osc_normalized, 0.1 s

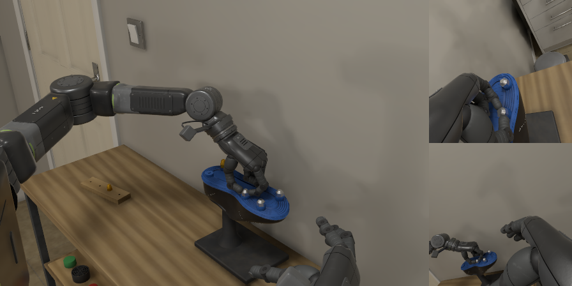R 463 -99 356, -21 95 -22, 93 27 25, 96, tips 15 -12 123, 21 106 124, 4 106 125, -13 107 122, -28 104 102. L 519 297 204, 0 0 -100, -72 69 0, 5, tips 20 -32 107, 18 -59 109, 7 -45 63, -10 -42 56, -22 -41 51. Base. Camera 246 -622 785, 20 88 -43, 97 -24 -6

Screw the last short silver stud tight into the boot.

[0.000, 0.000, 0.000, 0.000, 0.000, 0.000, -1.00, 0.000, 0.000, 0.000, 0.000, 0.000, 0.000, 0.000, 0.000, 0.000, 0.000, 0.000, 0.000, 0.000, 0.000, 0.000, 0.001, 0.002, 0.007, 0.000, 0.000, 0.000, 0.87, 0.003, 0.006, 0.001, 0.001, -0.006, 0.000, 0.000, 0.000, 0.000, 0.000, 0.000, 0.000, 0.000, 0.000, 0.000, 0.000, 0.000, 0.000]
